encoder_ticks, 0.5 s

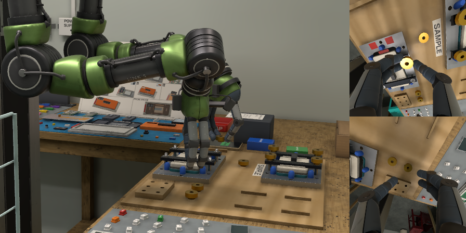R joints -7 -1 105 41 -113 84, 419 -111 97, 0 0 -100, 45 -90 0, 41, tips 0 -30 146, 12 28 146, -12 29 147. L joints -10 -13 116 9 -63 166, 435 147 90, 0 1 -100, 92 -39 0, 19, tips 0 19 145, 12 -17 146, -12 -18 147. Torso joints 731. Base. Camera 669 -1224 411, -25 95 -20, 97 26 3
1966,2036,3241,2519,763,3008,41,0,-30,146,12,28,146,-12,29,147,1939,1895,3365,2151,1327,3931,19,0,19,145,12,-17,146,-12,-18,147,731,0,0,2048

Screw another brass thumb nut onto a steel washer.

1963,2040,3212,2510,765,2971,36,0,-27,145,12,25,146,-12,26,147,1922,1885,3354,2143,1350,3948,5,0,10,142,12,-11,144,-12,-10,144,731,0,0,2048
